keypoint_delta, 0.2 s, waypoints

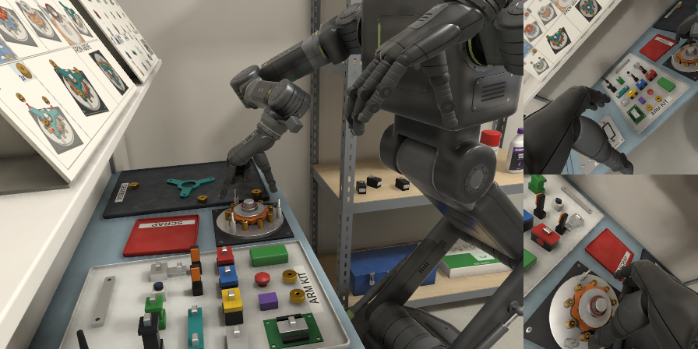R -47 371 814, 0 100 0, -98 0 -21, 72, tips 15 -12 123, 15 106 124, 6 44 75, -10 41 66, -21 39 60. L 172 133 488, 1 100 0, 100 -1 -3, 96, tips 15 12 123, 21 -106 124, 4 -106 125, -13 -107 122, -28 -104 102. Base. Camera 1185, -2 38 93, 100 4 0

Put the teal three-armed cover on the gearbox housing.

R495496506487501500512501501t500510502i500492502m500500499r500500500l500500500 L500500500500500500500500500 B500500500
